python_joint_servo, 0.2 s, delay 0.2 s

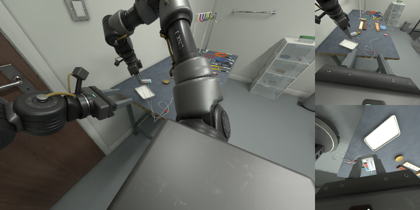R joints -36 145 15 95 -70 36 86, 460 -523 164, -20 -20 -96, 59 -80 5, 34. L joints 104 -3 -90 107 -20 -7 -81, 353 -277 251, -10 -92 -39, -97 17 -15, 60. Torso joints 558. Camera 90 -72 499, 35 -63 -69, -87 -48 0
right.servo_j([-0.632, 2.527, 0.257, 1.654, -1.228, 0.632, 1.504])
right.gripper.move(0.034)
left.servo_j([1.823, -0.047, -1.577, 1.861, -0.353, -0.126, -1.421])
left.gripper.move(0.060)
torso.move(0.558)

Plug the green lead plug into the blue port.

right.servo_j([-0.806, 2.496, 0.269, 1.519, -1.168, 0.516, 1.170])
right.gripper.move(0.000)
left.servo_j([1.823, -0.047, -1.577, 1.860, -0.353, -0.125, -1.421])
